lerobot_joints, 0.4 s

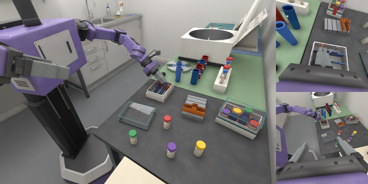R joints 143 108 74 135 105 89 -54, 350 -246 337, 36 74 -57, 91 -40 6, 94. L joints 56 57 110 116 16 62 35, 586 166 64, 73 -22 -65, -29 -96 0, 1. Torso joints 714. Camera 643 -482 482, -25 76 -61, 96 26 -6
{"right_j1.pos": 143.5, "right_j2.pos": 108.0, "right_j3.pos": 74.3, "right_j4.pos": 135.5, "right_j5.pos": 104.5, "right_j6.pos": 89.4, "right_j7.pos": -54.5, "right_grip.pos": 100, "left_j1.pos": 55.6, "left_j2.pos": 57.0, "left_j3.pos": 109.6, "left_j4.pos": 115.9, "left_j5.pos": 16.2, "left_j6.pos": 62.0, "left_j7.pos": 35.0, "left_grip.pos": 1, "t1.pos": 714.5}

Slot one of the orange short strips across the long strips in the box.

{"right_j1.pos": 143.5, "right_j2.pos": 108.0, "right_j3.pos": 74.3, "right_j4.pos": 135.5, "right_j5.pos": 104.6, "right_j6.pos": 89.4, "right_j7.pos": -54.5, "right_grip.pos": 100, "left_j1.pos": 55.4, "left_j2.pos": 56.9, "left_j3.pos": 109.5, "left_j4.pos": 115.8, "left_j5.pos": 15.9, "left_j6.pos": 61.9, "left_j7.pos": 35.2, "left_grip.pos": 14, "t1.pos": 714.3}
